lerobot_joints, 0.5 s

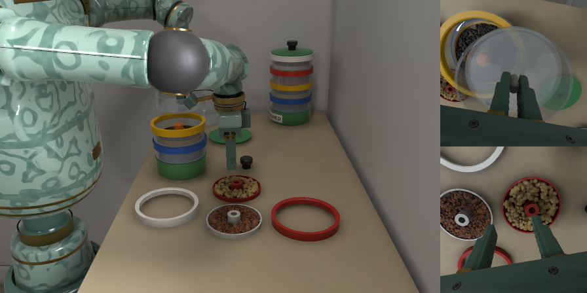R joints 92 10 -103 90 -122 91 -126, 448 1 920, 1 0 -100, 0 100 0, 48. L joints 91 57 -88 138 121 -110 109, 327 209 1004, 0 0 -100, 13 99 0, 11. Torso joints 352. Base. Camera 432 -853 1324, -1 92 -40, 100 -1 -4
{"right_j1.pos": 91.6, "right_j2.pos": 10.4, "right_j3.pos": -102.9, "right_j4.pos": 89.5, "right_j5.pos": -122.3, "right_j6.pos": 90.9, "right_j7.pos": -126.4, "right_grip.pos": 44, "left_j1.pos": 90.5, "left_j2.pos": 57.1, "left_j3.pos": -88.3, "left_j4.pos": 138.1, "left_j5.pos": 121.2, "left_j6.pos": -110.0, "left_j7.pos": 109.2, "left_grip.pos": 10, "t1.pos": 351.9, "forward.pos": 0.0, "left.pos": 0.0, "turn_left.pos": 0.0}

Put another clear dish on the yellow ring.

{"right_j1.pos": 89.0, "right_j2.pos": 6.8, "right_j3.pos": -102.3, "right_j4.pos": 86.0, "right_j5.pos": -124.2, "right_j6.pos": 91.1, "right_j7.pos": -126.0, "right_grip.pos": 44, "left_j1.pos": 89.4, "left_j2.pos": 45.9, "left_j3.pos": -91.3, "left_j4.pos": 137.0, "left_j5.pos": 116.9, "left_j6.pos": -108.3, "left_j7.pos": 118.6, "left_grip.pos": 8, "t1.pos": 351.7, "forward.pos": -0.1, "left.pos": 0.0, "turn_left.pos": 0.0}
